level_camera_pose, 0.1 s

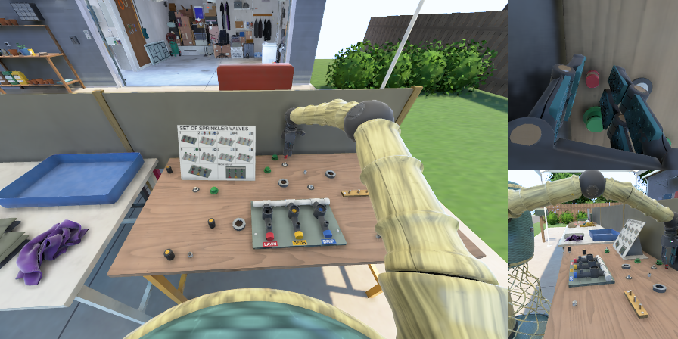R 211 612 882, 1 100 1, -21 2 -98, 30. Base. Head 0 41. Camera 666, 0 65 76, 100 0 0
R553653470501600501479502402030 B500500500 E500500

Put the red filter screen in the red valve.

R551654470501600504495504400030
